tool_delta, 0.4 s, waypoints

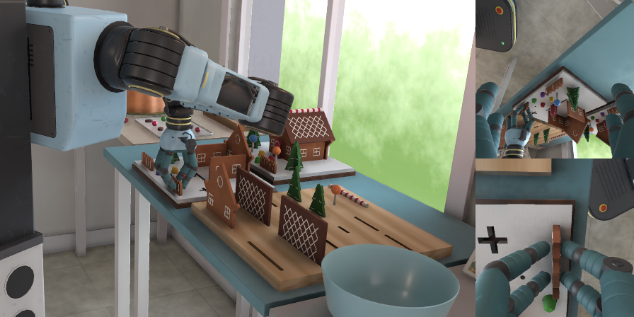R -122 486 1396, -1 100 -1, -88 -2 -48, 10, tips 19 -12 132, 19 14 131, -19 14 131, -19 -12 131. L -394 308 1635, 42 90 -14, 34 -1 94, 112, tips 19 66 131, 19 -66 131, -19 -66 131, -19 66 131. Base. Camera 1352, 2 29 96, 100 -6 0

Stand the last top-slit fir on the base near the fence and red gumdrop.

R500500496500500500510t500494500i500504500m500505500r500494500 B500500500
